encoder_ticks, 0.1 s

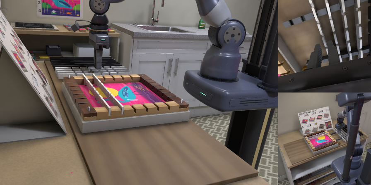R joints 15 43 83 0 55 -19, 524 -125 69, -1 0 -100, 6 -100 0, 16. Torso joints 534. Base. Camera 740 858 329, -35 -87 -34, -94 34 9
2219,2540,2989,2045,2669,1837,16,534,0,0,2048

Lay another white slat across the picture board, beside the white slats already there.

2218,2546,2991,2045,2660,1838,16,534,0,0,2048
